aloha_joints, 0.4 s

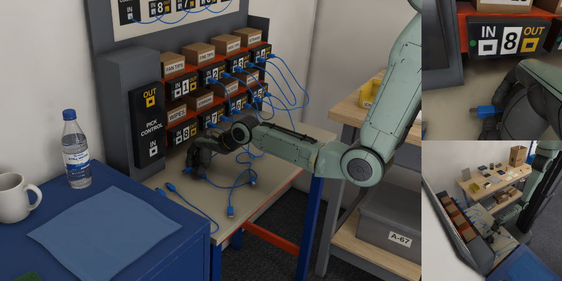R joints -7 3 88 1 -45 42, 641 117 2, 20 45 -87, 91 -42 -1, 12, tips 22 34 128, 23 78 130, 8 53 90, -13 48 80. Torso joints 735. Base. Camera -176 830 714, 63 -61 -48, -69 -72 2
[-0.127, 0.049, 1.540, 0.022, -0.792, 0.729, 0.11, 0.022, 0.034, 0.128, 0.023, 0.078, 0.130, 0.008, 0.053, 0.090, -0.013, 0.048, 0.080, 0.735, 0.000, 0.000, 0.000]

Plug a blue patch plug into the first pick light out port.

[-0.102, 0.066, 1.492, 0.116, -0.763, 0.600, 0.10, 0.023, 0.035, 0.128, 0.024, 0.079, 0.130, 0.008, 0.053, 0.089, -0.013, 0.048, 0.080, 0.735, 0.000, 0.000, 0.000]
